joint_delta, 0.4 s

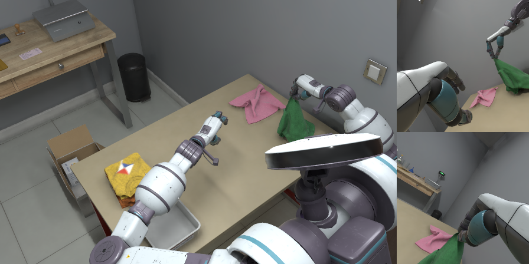R joints 13 47 37 130 41 -59 19, 606 -553 266, 56 -9 -83, 82 -13 56, 0, tips 19 46 154, 27 63 155, 5 59 154. L joints 91 33 -75 111 47 -19 24, 686 -191 222, 27 -62 -74, -30 67 -68, 56, tips 21 -20 153, 30 -96 155, 6 -96 155. Torso joints 438. Base. Camera -140 536 1307, 57 -42 -70, -63 -77 -5

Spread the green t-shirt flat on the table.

R545513463509473502528500t505531488i502479492m501493496 L490516512508492504503501t500500500i500500500m500500500
